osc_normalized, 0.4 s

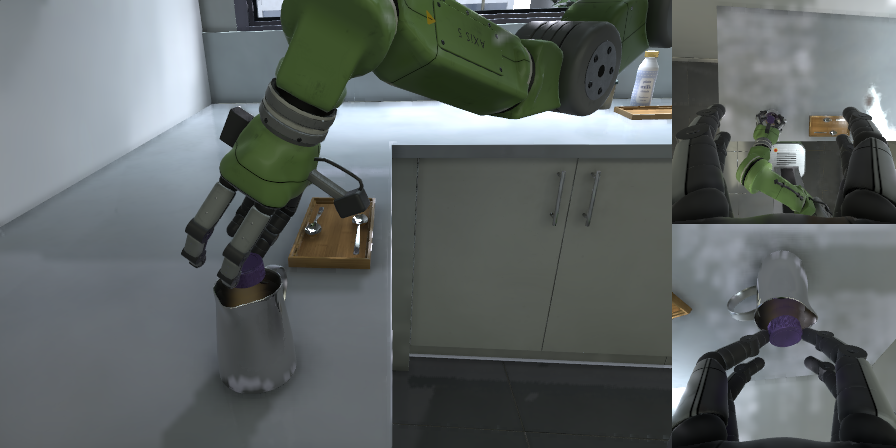R 611 143 998, 48 -13 -87, 26 97 0, 33, tips 18 -22 145, 18 27 149, -18 32 147, -18 -32 147. L 646 111 1385, 33 -5 -94, -1 -100 5, 126, tips 18 74 147, 18 -74 147, -18 -74 147, -18 74 147. Camera 457 552 1221, 11 -90 -42, -99 -10 -3

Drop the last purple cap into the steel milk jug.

[0.000, 0.000, 0.000, 0.000, 0.000, 0.000, 0.03, 0.000, -0.186, 0.012, 0.000, 0.159, 0.023, 0.000, 0.000, 0.000, 0.000, 0.000, 0.000, 0.000, 0.000, 0.000, 0.000, 0.000, 0.000, -1.00, 0.000, 0.000, 0.000, 0.000, 0.000, 0.000, 0.000, 0.000, 0.000, 0.000, 0.000, 0.000]
